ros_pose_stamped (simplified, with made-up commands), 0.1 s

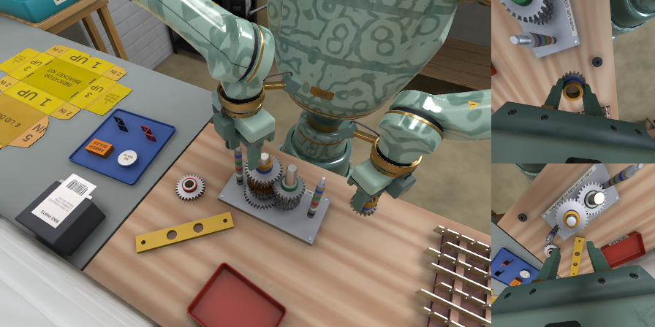R 443 -55 199, 1 0 -100, 42 91 0, 51. L 378 180 126, 0 0 -100, -87 49 0, 35. Base. Camera 726 120 625, -50 -30 -81, -49 87 -2
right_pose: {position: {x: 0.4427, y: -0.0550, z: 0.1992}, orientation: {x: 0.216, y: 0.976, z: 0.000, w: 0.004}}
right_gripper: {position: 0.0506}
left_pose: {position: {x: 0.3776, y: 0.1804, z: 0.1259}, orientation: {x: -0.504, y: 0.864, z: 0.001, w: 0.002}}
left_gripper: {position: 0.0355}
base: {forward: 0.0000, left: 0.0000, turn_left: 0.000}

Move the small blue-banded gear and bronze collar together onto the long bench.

right_pose: {position: {x: 0.4119, y: -0.0347, z: 0.1877}, orientation: {x: 0.198, y: 0.980, z: 0.003, w: 0.002}}
left_pose: {position: {x: 0.3774, y: 0.1811, z: 0.0739}, orientation: {x: -0.503, y: 0.864, z: -0.001, w: 0.003}}
left_gripper: {position: 0.0012}
